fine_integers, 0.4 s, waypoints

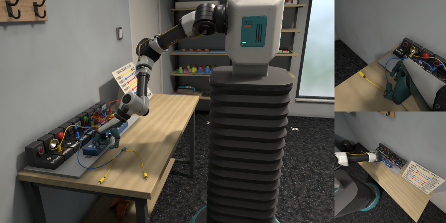R 267 -552 795, 33 8 -94, 31 -95 3, 11, tips 17 29 106, 18 65 108, 7 43 74, -10 40 66, -22 40 60. Base. Camera 1144 -62 1307, -91 -24 -34, -24 97 -3
26728,-55211,79514,-30291,-4885,-5319,1061,1744,2858,10627,1759,6526,10794,652,4312,7395,-963,4046,6616,-2170,3954,6009,0,0,0

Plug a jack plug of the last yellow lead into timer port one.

27063,-54872,77528,-29771,-4426,-6595,1108,1668,2825,10583,1756,6511,10795,651,4314,7406,-964,4057,6614,-2174,3980,5949,1,-1,-1
